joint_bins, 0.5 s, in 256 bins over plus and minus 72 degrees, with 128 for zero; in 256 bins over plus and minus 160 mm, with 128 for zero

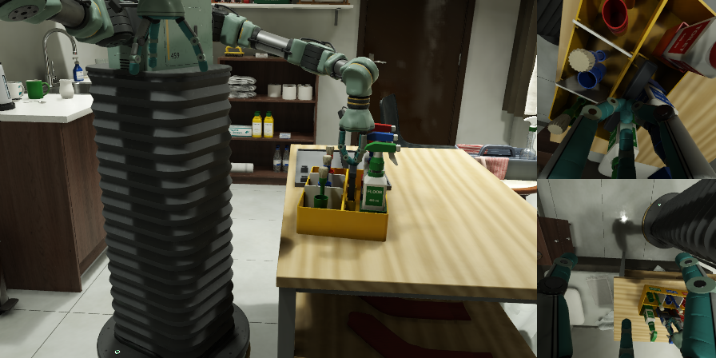R joints 111 70 -82 125 -120 139 95, 337 -346 438, 0 0 -100, 0 100 0, 142, tips 0 -82 147, 71 41 147, -71 41 147. L joints 72 21 -80 68 -140 106 93, 590 133 156, 0 0 -100, 18 98 0, 0, tips 0 7 146, 7 -3 146, -4 -3 146. Torso joints 491. Base. Camera 1038 -1097 525, -48 82 -31, 86 51 1

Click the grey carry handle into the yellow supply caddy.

129 129 129 130 129 128 128 255 128 128 128 128 128 128 128 128 128 137 134 127 145 130 139 133 35 128 152 134 153 114 137 102 113 137 128 128 128 128
